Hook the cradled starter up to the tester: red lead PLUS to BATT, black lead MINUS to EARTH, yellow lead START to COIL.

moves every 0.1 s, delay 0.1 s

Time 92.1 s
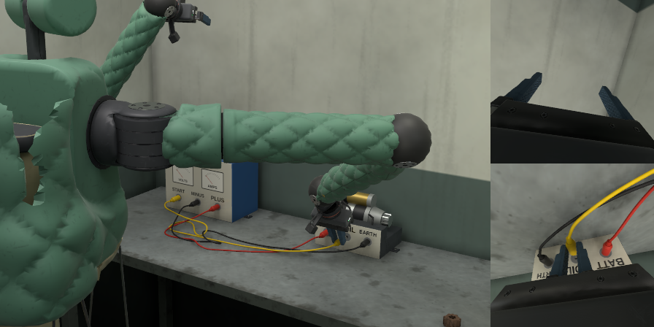C516 R569708752528586542417500556016e580596623 L456552815532532589406500534110e361633775

R504498508
R506498509e498498519
R506498509
R506498510
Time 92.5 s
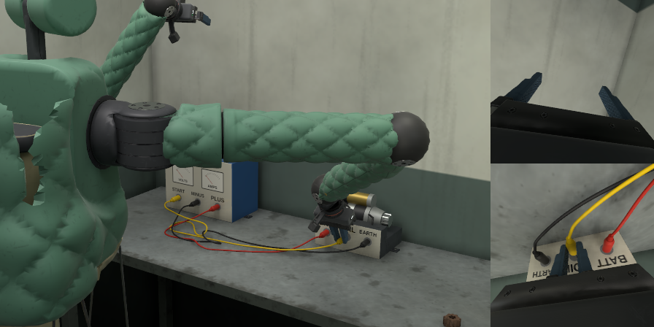C516 R571708756528587542417500556017e580595626 L456552815532532589406500534110e361633775

R506498510
R507498510
R506498509
R504498507
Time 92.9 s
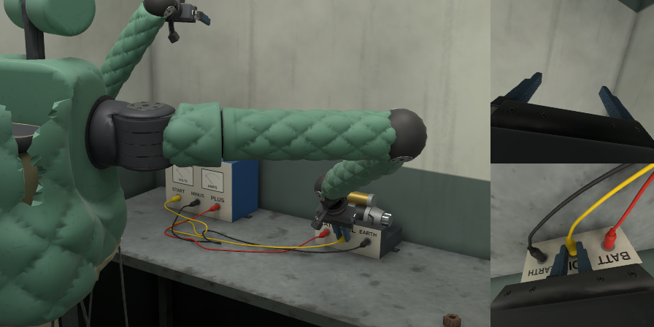C516 R573708759527587541417500556017e580595629 L456552815533532589406500534110e362633775

hold
hold
hold
R500498501
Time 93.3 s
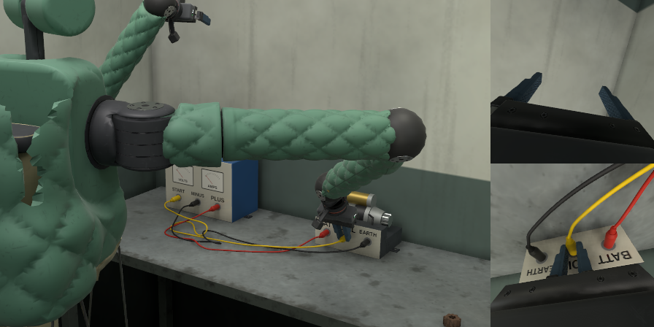C516 R573708759527587541417500556016e579595629 L456552815533532589406500534110e362633775

R498498498
R497498497
hold
hold
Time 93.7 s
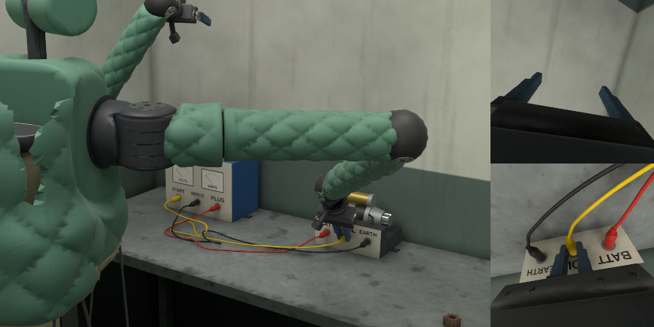C516 R573708759528587542417500556016e580595628 L457552816532532589406500534110e361633775

R497497498500500500513
hold
hold
hold
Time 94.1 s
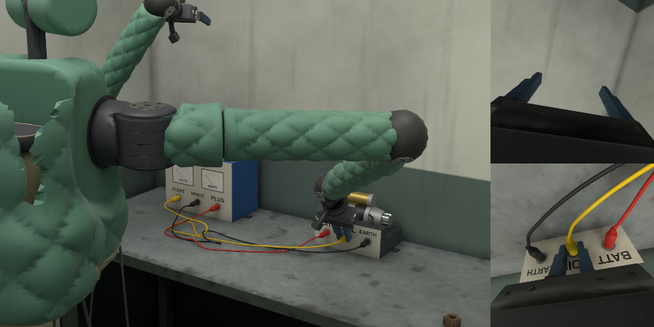C516 R573708759528587542417500556029e580595628 L456552815532532589406500534110e361633775

hold
R498495497
R496490495500500500504
R493482490
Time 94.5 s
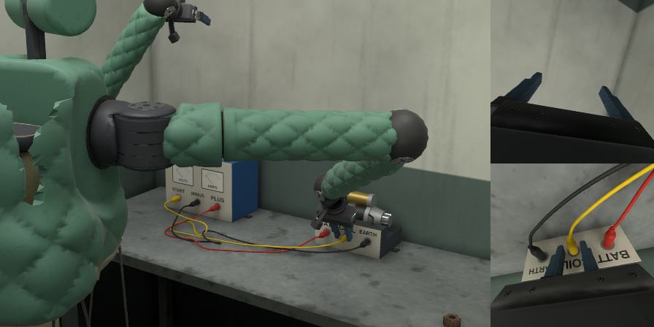C516 R572706757528587542417500556033e580595626 L456552815533532589406500534110e361633775

R489474486500500500514
R486465481
R483460476500500500521e501490478 Le501502499
R481457473
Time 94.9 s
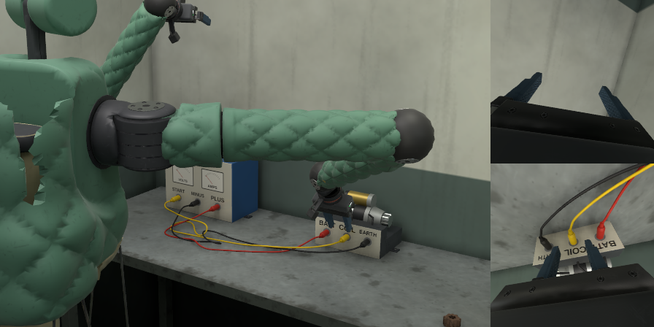C516 R567692750528586542417500556068e581591615 L456552815533532589406500534110e361633775

R480457472499500500517
R482464475
R485469480500500500505
R489477486
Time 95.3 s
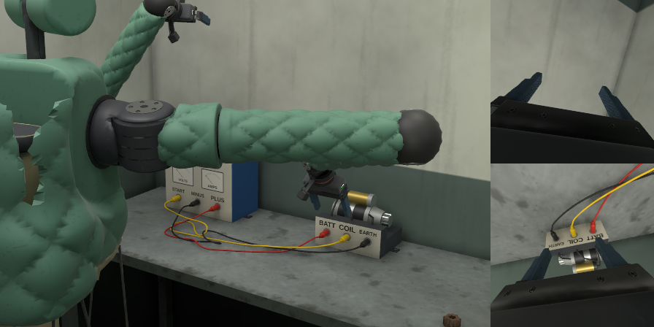C516 R560677739528587542417500556090e580590601 L456552815533531589406500534110e361633775

R493485490
R495492495
hold
hold
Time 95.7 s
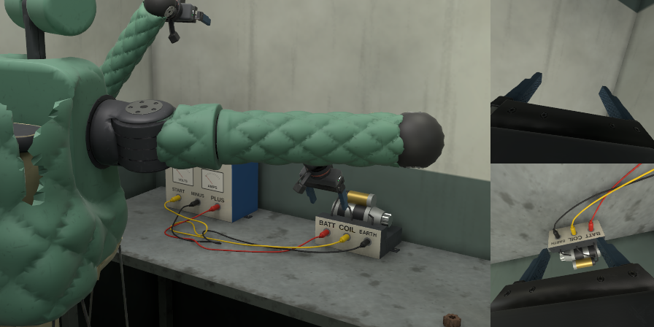C516 R558673737528587542417500556090e580590598 L456552815532532589406500534110e361633775

hold
hold
hold
hold
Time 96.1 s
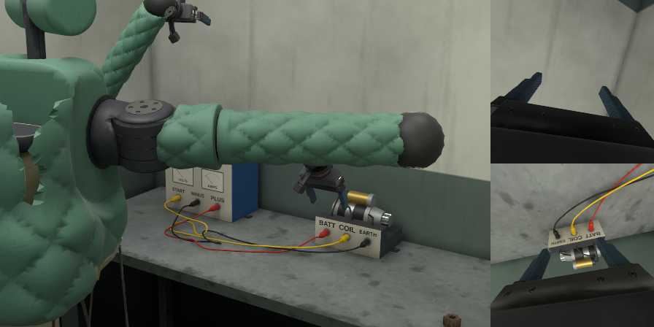C516 R558673737528587542417500556090e580590598 L456552815533532589406500534110e361633775

hold
hold
